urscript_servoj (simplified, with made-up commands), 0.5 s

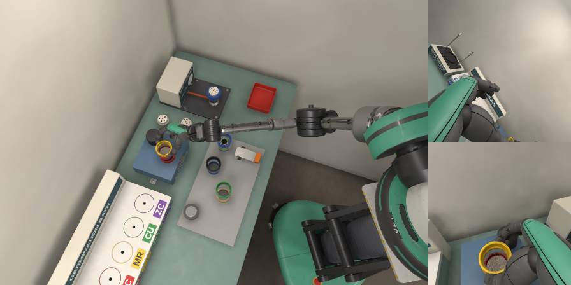R joints 30 32 -10 75 10 -52 84, 661 -425 148, 57 28 -77, 44 -90 -1, 51, tips 15 13 124, 24 79 125, 6 79 125, -11 42 56, -22 42 51. L joints 11 28 6 137 57 -56 87, 461 121 453, 28 -96 -2, -95 -28 13, 96, tips 15 12 123, 21 -106 124, 4 -106 125, -13 -107 122, -28 -104 102. Torso joints 310. Camera 568 38 1199, -7 -39 -92, -98 19 0
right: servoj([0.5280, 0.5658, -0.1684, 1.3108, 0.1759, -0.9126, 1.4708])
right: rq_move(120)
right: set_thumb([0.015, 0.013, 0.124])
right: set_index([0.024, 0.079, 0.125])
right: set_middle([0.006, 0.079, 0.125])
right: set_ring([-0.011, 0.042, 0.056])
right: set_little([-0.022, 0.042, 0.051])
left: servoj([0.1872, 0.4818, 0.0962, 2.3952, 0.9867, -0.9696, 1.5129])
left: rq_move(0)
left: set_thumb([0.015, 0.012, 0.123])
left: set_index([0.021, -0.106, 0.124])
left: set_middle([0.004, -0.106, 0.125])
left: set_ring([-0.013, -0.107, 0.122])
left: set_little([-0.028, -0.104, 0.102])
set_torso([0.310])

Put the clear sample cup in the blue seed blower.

right: servoj([0.5061, 0.5505, -0.1688, 1.2829, 0.1552, -0.8670, 1.4820])
right: rq_move(159)
right: set_thumb([0.016, 0.035, 0.121])
right: set_index([0.022, 0.066, 0.124])
right: set_middle([0.006, 0.068, 0.123])
right: set_ring([-0.010, 0.042, 0.056])
right: set_little([-0.022, 0.041, 0.051])
